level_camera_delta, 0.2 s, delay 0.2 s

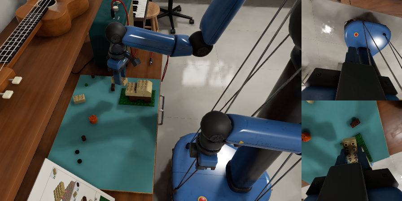R -122 695 722, -2 100 0, 38 1 93, 30. L 168 703 333, 0 100 0, 7 0 100, 0. Base. Camera 1510, 1 76 65, 100 -1 0

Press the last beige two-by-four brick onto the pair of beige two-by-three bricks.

R541494491500465499489 L500500500500500500501 B500500500
